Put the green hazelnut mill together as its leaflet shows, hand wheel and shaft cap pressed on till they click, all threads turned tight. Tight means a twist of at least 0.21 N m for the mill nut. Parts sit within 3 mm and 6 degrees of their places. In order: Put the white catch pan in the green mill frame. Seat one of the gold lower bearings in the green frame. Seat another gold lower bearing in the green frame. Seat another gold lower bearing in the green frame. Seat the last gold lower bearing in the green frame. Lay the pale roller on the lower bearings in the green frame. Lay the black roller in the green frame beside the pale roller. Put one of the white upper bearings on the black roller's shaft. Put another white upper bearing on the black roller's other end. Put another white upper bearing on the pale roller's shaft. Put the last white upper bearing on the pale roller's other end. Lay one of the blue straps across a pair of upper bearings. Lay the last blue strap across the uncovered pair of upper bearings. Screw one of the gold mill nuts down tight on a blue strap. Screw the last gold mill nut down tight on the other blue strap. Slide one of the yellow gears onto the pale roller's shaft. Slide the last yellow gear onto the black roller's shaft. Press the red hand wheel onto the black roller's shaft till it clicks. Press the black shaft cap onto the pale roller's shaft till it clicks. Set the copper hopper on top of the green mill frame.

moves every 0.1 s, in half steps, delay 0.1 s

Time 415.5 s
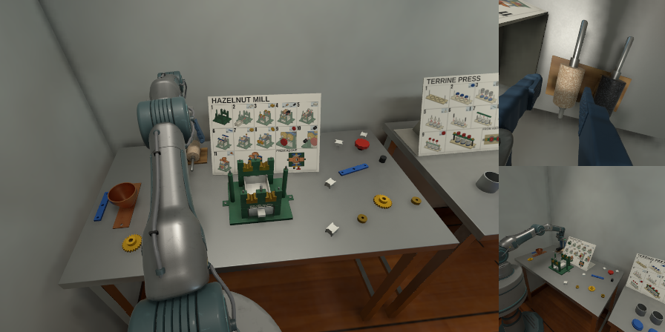C542 R431659464500600499400500491064e452576373

hold
R502506496503498500500
R503526497
R503540497503498500500
R504546499
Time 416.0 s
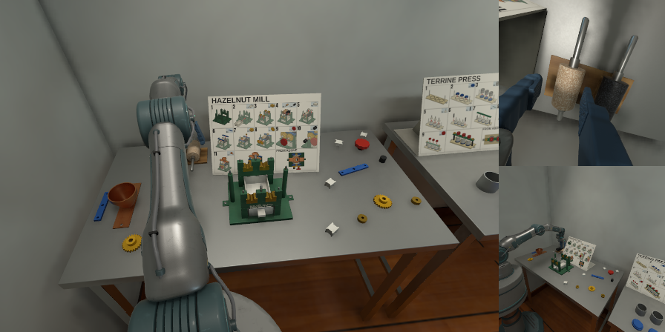C542 R431662464500600501401500490064e452576373

R503540497
R503536497
R503524497
hold
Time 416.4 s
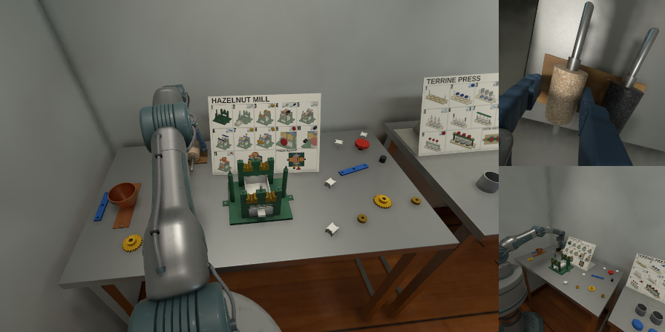C542 R431672465500600501401500489064e452581375

R502498496
hold
hold
R500496497501500502460
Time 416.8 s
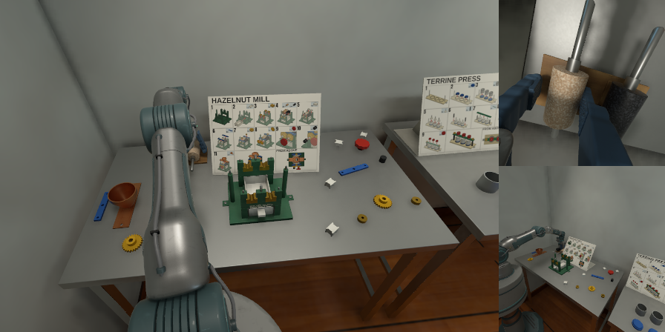C542 R431672465500600501401500489064e452581375

R502496496501500502460
R503496497500500500460
hold
R500498497500500500460
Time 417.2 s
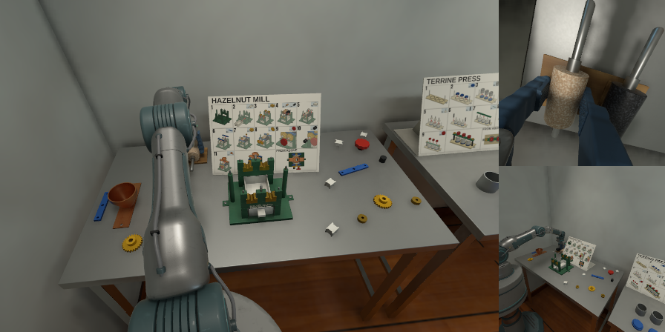C542 R432672465500600501401500489051e453580374

R500498497500500500490
R500498497500500500490
R500498497500500500490
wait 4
R503472495
R505442490
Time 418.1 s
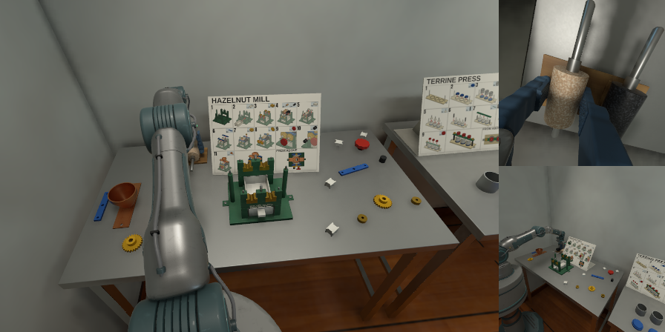C542 R431672465500600501401500489051e452581374

R510408481
R516392467502500499500
R523390456
R529398448
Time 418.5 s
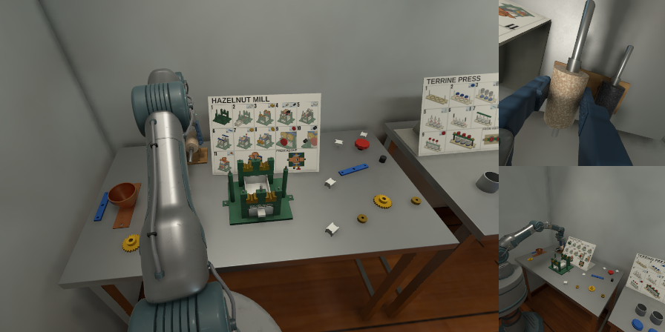C542 R434652459499600502401500489051e455560368

R532410443
R535418437
R541434429
R546448422
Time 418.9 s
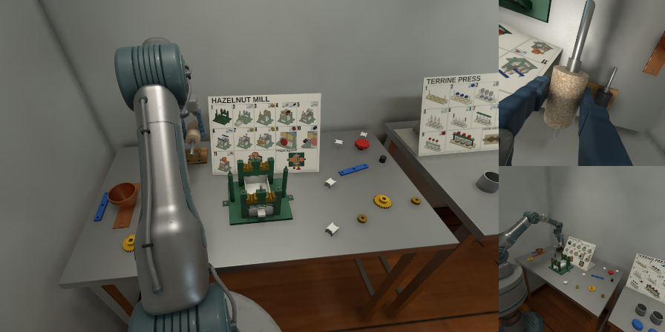C542 R441637446499600502401500489051e460540356

R552464414
R555474409
R560480407
R564480409
